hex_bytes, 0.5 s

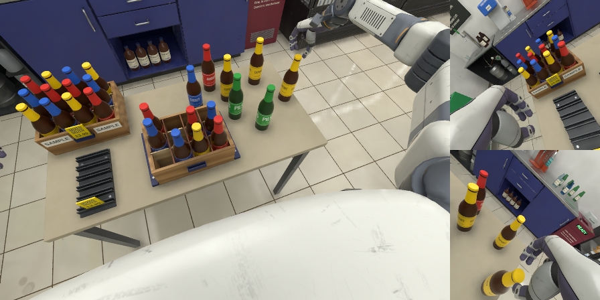R 276 491 700, 0 100 -1, -52 1 85, 41, tips 14 19 124, 24 75 125, 6 75 125, -10 40 66, -21 39 59. L -531 432 218, 0 100 0, 51 0 -86, 13, tips 15 -33 125, 24 -61 126, 7 -61 126, -10 -40 66, -21 -39 59. Base. Head -20 61. Camera 745, 0 87 49, 100 0 0

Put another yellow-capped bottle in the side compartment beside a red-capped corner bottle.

7B781B84E80580B811926800800800800800800800800800800800800800800800800800800800800800DCA800800800800800800800800800800800800800800800800800800800800
